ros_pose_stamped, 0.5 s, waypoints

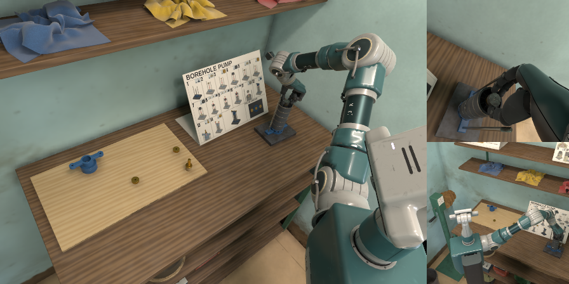R 124 -728 187, 0 0 -100, -83 -55 0, 24, tips 14 27 125, 24 66 126, 6 66 125, -10 40 65, -21 39 59. Base. Camera 340 260 886, 4 -69 -72, -98 -18 12
pose: {position: {x: 0.1243, y: -0.7281, z: 0.1871}, orientation: {x: 0.881, y: -0.473, z: 0.001, w: 0.002}}
gripper: {position: 0.0239}
thumb: {thumb_x: 0.0142, thumb_y: 0.0267, thumb_z: 0.1246}
index: {index_x: 0.0237, index_y: 0.0657, index_z: 0.1255}
middle: {middle_x: 0.0064, middle_y: 0.0656, middle_z: 0.1250}
ring: {ring_x: -0.0101, ring_y: 0.0396, ring_z: 0.0649}
little: {little_x: -0.0213, little_y: 0.0388, little_z: 0.0587}
base: {forward: 0.0000, left: 0.0000, turn_left: 0.000}

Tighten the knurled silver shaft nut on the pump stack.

pose: {position: {x: 0.1248, y: -0.7293, z: 0.1857}, orientation: {x: 0.635, y: -0.773, z: 0.005, w: 0.001}}
gripper: {position: 0.0045}
thumb: {thumb_x: 0.0169, thumb_y: 0.0468, thumb_z: 0.1193}
index: {index_x: 0.0228, index_y: 0.0568, index_z: 0.1230}
middle: {middle_x: 0.0054, middle_y: 0.0576, middle_z: 0.1221}
ring: {ring_x: -0.0103, ring_y: 0.0397, ring_z: 0.0625}
little: {little_x: -0.0204, little_y: 0.0389, little_z: 0.0563}
